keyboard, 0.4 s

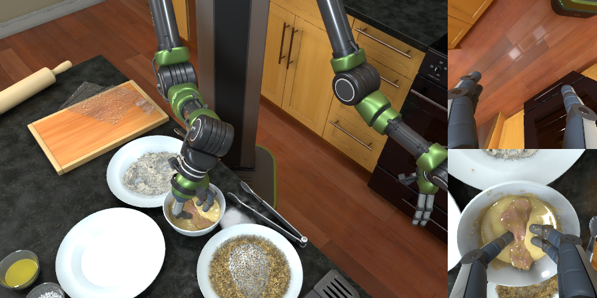R -60 848 556, 6 100 5, 76 -8 64, 26, tips 0 -23 146, 12 20 146, -12 21 147. L 590 1033 715, 0 100 0, 7 0 100, 126, tips 0 75 145, 12 -74 147, -12 -74 147. Camera 1809, 1 75 67, 100 -1 0

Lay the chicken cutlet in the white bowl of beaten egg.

R> d5 f7 w4 i1 l2 x4
